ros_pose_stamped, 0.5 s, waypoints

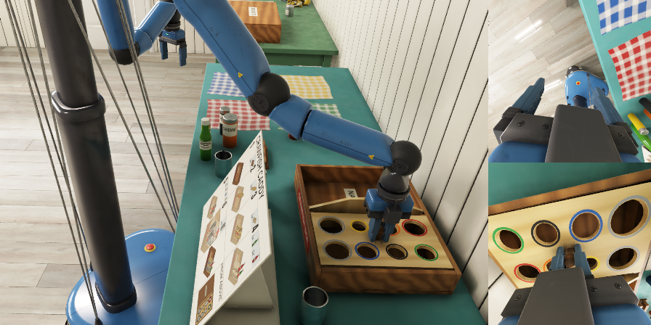R 353 -692 93, 0 1 -100, -82 57 1, 21. L 370 400 167, 0 0 -100, 30 -95 0, 94. Base. Camera -358 -1095 799, 49 66 -57, 82 -57 4
right_pose: {position: {x: 0.3525, y: -0.6921, z: 0.0933}, orientation: {x: -0.461, y: 0.887, z: 0.004, w: 0.001}}
right_gripper: {position: 0.0209}
left_pose: {position: {x: 0.3695, y: 0.3999, z: 0.1670}, orientation: {x: -0.989, y: -0.150, z: 0.001, w: 0.000}}
left_gripper: {position: 0.0940}
base: {forward: 0.0000, left: 0.0000, turn_left: 0.000}

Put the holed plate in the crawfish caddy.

right_pose: {position: {x: 0.3523, y: -0.6920, z: 0.0847}, orientation: {x: -0.461, y: 0.887, z: 0.003, w: 0.001}}
right_gripper: {position: 0.0003}
left_pose: {position: {x: 0.3695, y: 0.4000, z: 0.1670}, orientation: {x: -0.989, y: -0.150, z: 0.001, w: 0.000}}
